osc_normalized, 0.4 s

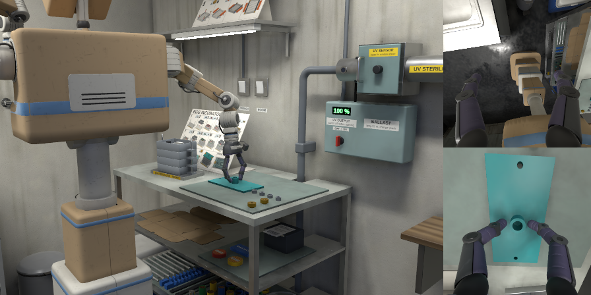R 40 -577 38, -14 -1 -99, -8 100 0, 36, tips 0 -26 146, 0 26 147. L 431 124 398, 1 0 -100, -1 -100 0, 126, tips 0 75 146, 0 -74 147. Base. Camera -1263 429 458, 80 -58 -18, -59 -81 -1

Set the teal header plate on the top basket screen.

[0.000, 0.000, 0.000, 0.000, 0.000, 0.000, 0.68, 0.000, 0.036, 0.000, 0.000, -0.033, 0.000, 0.000, 0.000, 0.000, 0.000, 0.000, 0.000, -1.00, 0.000, 0.000, 0.000, 0.000, 0.000, 0.000, 0.000, 0.000, 0.000]
